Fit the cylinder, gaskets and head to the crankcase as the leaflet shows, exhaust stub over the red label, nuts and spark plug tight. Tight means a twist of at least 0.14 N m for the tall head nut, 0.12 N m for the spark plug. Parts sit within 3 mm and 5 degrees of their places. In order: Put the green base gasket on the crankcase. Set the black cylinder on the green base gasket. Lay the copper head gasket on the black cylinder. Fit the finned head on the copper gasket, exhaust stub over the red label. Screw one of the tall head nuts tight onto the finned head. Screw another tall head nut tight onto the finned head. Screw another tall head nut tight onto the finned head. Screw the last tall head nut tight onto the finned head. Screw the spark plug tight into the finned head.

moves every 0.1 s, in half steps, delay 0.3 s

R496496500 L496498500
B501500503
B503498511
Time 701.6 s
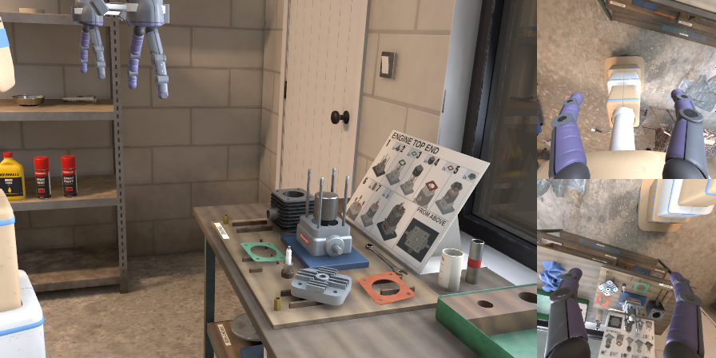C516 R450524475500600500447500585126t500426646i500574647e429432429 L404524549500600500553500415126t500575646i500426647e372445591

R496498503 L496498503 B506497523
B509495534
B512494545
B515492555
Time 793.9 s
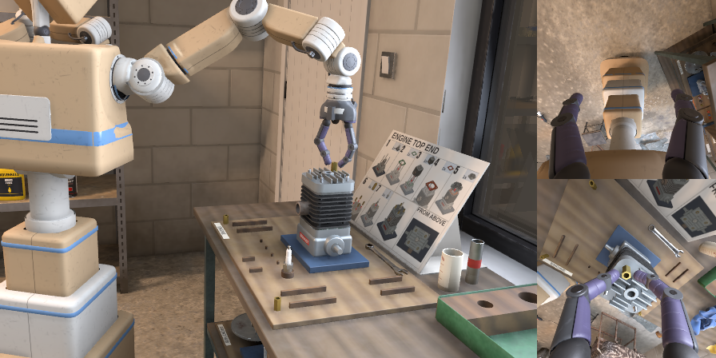C516 R544573559501600499581499442020t500482646i500518647e490491580 L380580651500600500598500482126t500575646i500426647e327502658

R498500499
Rt500505500i500495500
R496498498502508501500t500505500i500495500
R496498498502546501500t500501500i500495500
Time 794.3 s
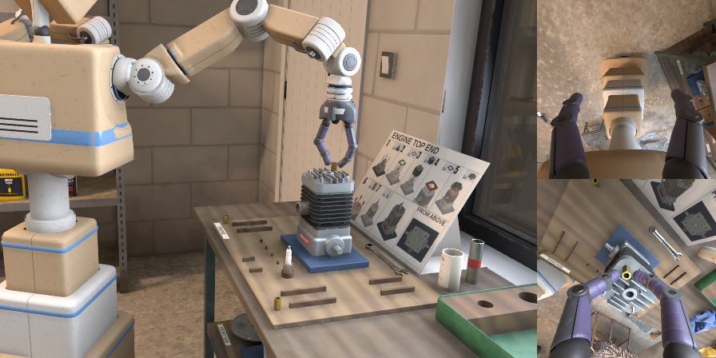C516 R544574559500600499583499444016t500484646i500516647e490491580 L380580651500600500598500482126t500575646i500426647e327502658

R496498498501590498500t500503499i500495498
R496496498500614500500t500508496i500488494
R496496500500618500500t500514494i500482491
R496496498500616500500t500514494i500481491
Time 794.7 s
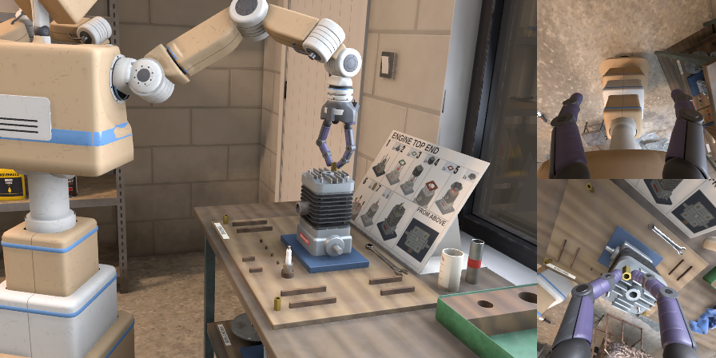C516 R545574559500600500562500421010t500486647i500513647e490490578 L380580651500600500598500482126t500575646i500426647e327502658

R496496498498618499500i500481491
R496496498500616500500
R496496498500616500500
R496496498500618500500
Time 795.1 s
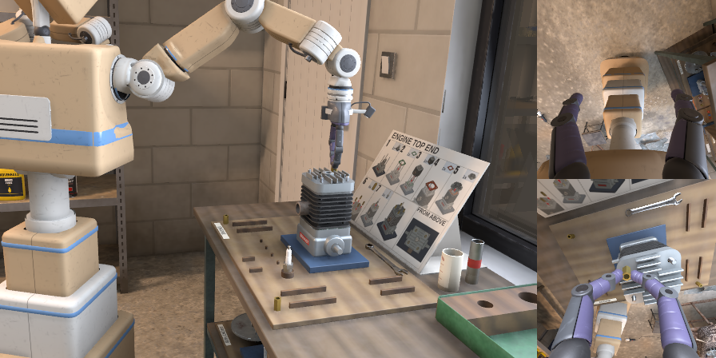C516 R544574559500600500483500402008t500488646i500512646e487486575 L380580651500600500598500482126t500575646i500426647e327502658

R496496498498618499500
R496496498500618500500
R496496498500616500500
R496496498500616500500
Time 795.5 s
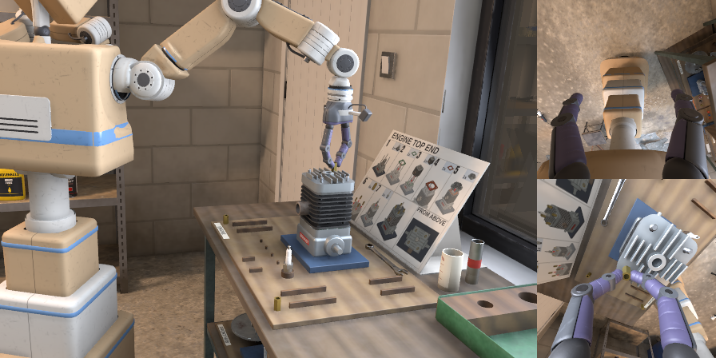C516 R544574559500600500421500438008t500488646i500512646e485484572 L380580651500600500598500482126t500575646i500426647e327502658

R496496498500616500500
R496496498500616500500
R497496501500618500500
R497496501500616500500
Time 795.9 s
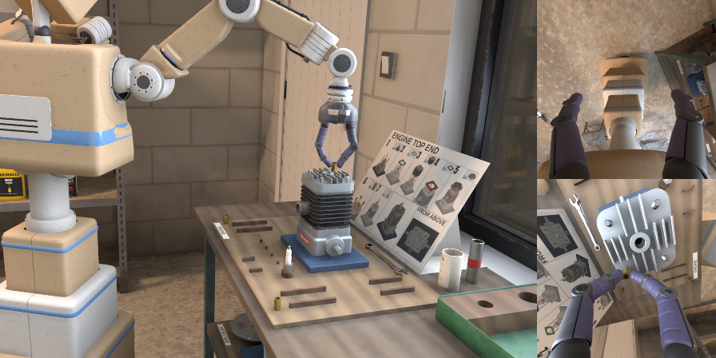C516 R544574559500600500401500517008t500488646i500512646e484483568 L380580651500600500598500482126t500575646i500426647e327502658

R496496498500618500500
R496496498500616500500e508510490
R498496499500616500500
R498496499500614500500
